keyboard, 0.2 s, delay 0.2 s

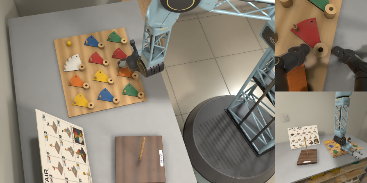R 50 1401 932, -28 75 61, 89 -4 45, 45, tips 0 -35 176, 30 124 157, 0 33 178, -30 124 157. Camera 1433, 5 88 47, 100 -6 0

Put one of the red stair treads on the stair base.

> x13 thumb 0 2 0 middle 0 -2 0
